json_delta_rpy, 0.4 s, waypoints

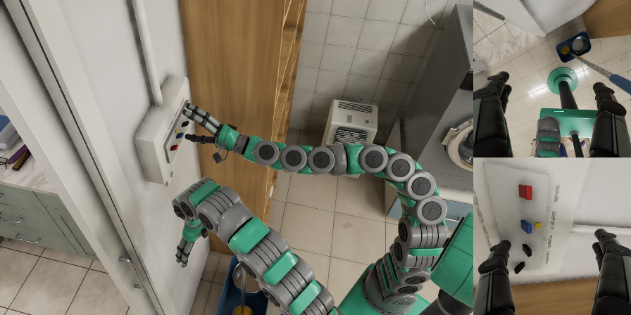R 736 54 1448, 90 39 18, -23 9 97, 126, tips 0 -75 145, 12 74 147, -12 74 147. L 559 214 1161, 0 0 -100, 0 -100 0, 126, tips 0 75 145, 12 -74 147, -12 -74 147. Camera 99 536 2242, 44 -47 -77, -73 -68 0

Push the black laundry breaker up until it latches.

{"right": {"position": {"x": 35.1, "y": -52.2, "z": -11.6}, "rotation": {"roll": -0.1, "pitch": 0.1, "yaw": 0.0}, "thumb": {"thumb_x": 0.0, "thumb_y": 0.5, "thumb_z": 0.1}, "index": {"index_x": 0.0, "index_y": -0.1, "index_z": 0.1}, "middle": {"middle_x": 0.0, "middle_y": -0.1, "middle_z": 0.1}}, "left": {"position": {"x": 0.0, "y": 0.0, "z": 0.1}}}
